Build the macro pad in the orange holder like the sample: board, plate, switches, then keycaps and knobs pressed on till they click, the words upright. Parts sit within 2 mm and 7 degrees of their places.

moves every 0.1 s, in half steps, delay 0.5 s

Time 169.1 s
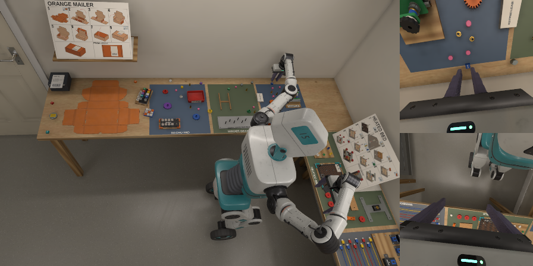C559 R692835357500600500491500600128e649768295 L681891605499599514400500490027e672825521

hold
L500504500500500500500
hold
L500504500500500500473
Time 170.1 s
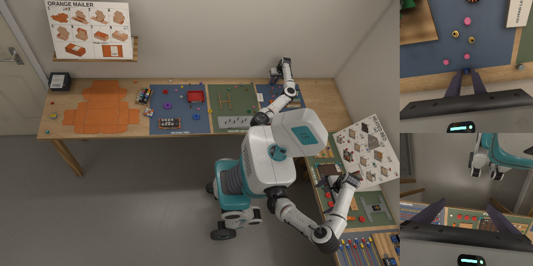C559 R692835356500600500491500600128e649768295 L680898605499599514401500489027e672829521

L500492500
L498478500
Re500498500 L498450498e502468500
L497430496500496500500e504454497
L486436490500486500500
L470454481500472500500
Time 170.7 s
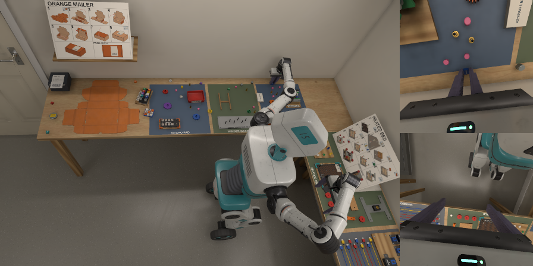C559 R692835357500600500491500600128e649768295 L680897605498599514401500489017e673828521

L449476465500452500500
L428492451498432500500
L414498441498420502500
L409500436498414502500e523506471
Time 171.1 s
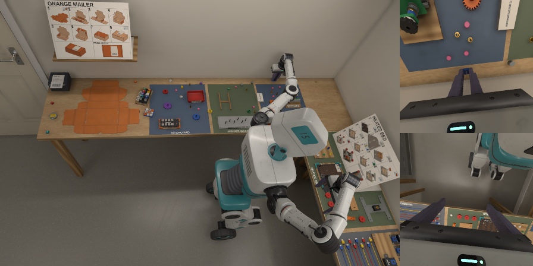C559 R692835356500600500491500600128e649767295 L679885604498599514401500485017e674821520

L408502434498412502500e516504479
L406502432498412500500
L406502432498412500500
L408502434498412500500
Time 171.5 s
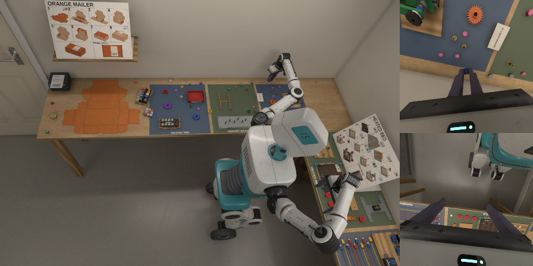C559 R692835357500600500491500600128e649767295 L664881594492599512419501441017e681820512

L408500434498412502500
L408500434498412502500
L410500433498412500500e482500524
L412500435498412500500e477498531
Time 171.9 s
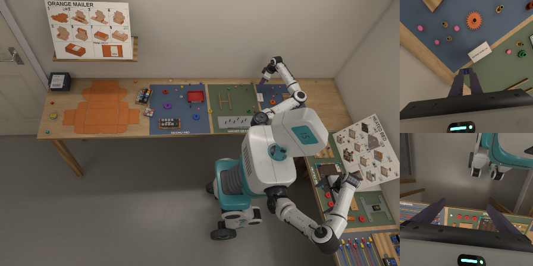C559 R692835357500600500491500600128e649767295 L644882580487599504473501404017e683822509

L412500435498412500500e472500534
L412502435498414500500
L412500435498414500500
L413500437500412502500
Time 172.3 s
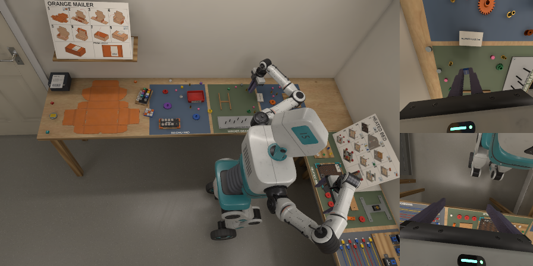C559 R692835357500600500491500600128e649767295 L624882565488599495540500408017e681823512

L413500437500412502500
L415500437498414500500
L413500439498414500500
L413500439500414502500
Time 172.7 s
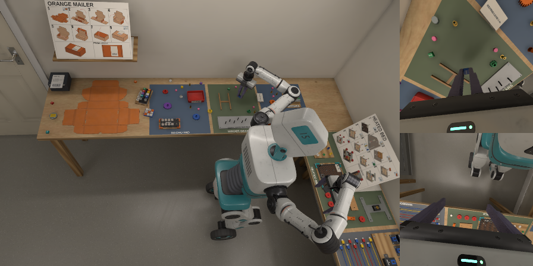C559 R692835357500600500491500600128e649767295 L604882550494599488588499453017e673823521

L413500439500414502500
L414500441498414500500
L414500441498414500500
L414500441500414502500
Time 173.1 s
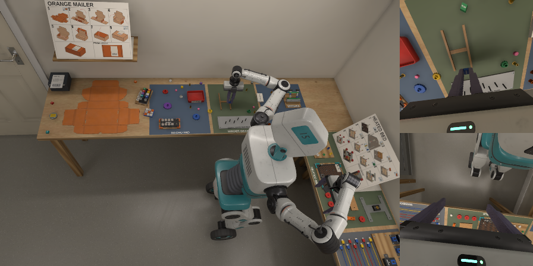C559 R692835357500600500491500600128e649767295 L585882537503599486598499519017e656823533

L414500441500414502500
L416500443498416500500
L426500453498428500500
L442500462500444502500
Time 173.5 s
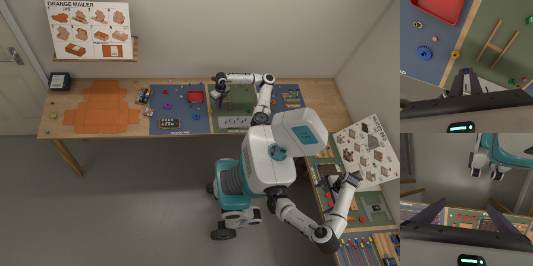C559 R692835357500600500491500600128e649767295 L566882523511599491565500576017e632823542

L463500476500466502500
L482500489500484502500
L495500497498494502500
L500500498
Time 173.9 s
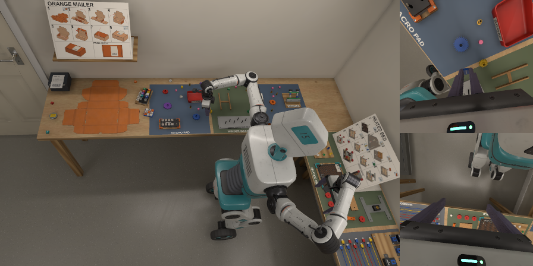C559 R692835357500600500491500600128e649767295 L548882511515599499508500600017e606823542

hold
hold
B499500500
B492500500
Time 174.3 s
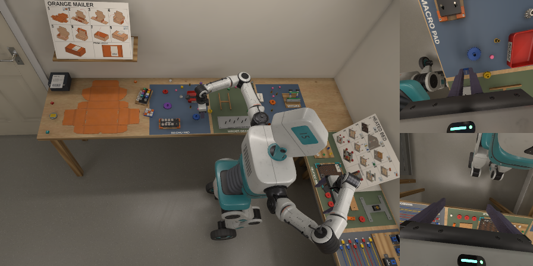C559 R692835357500600500491500600128e649767295 L543882508514599501491500600017e600823540

B480500500
B466500500
L496500501502500498500 B454500500
B445500501
B441500501
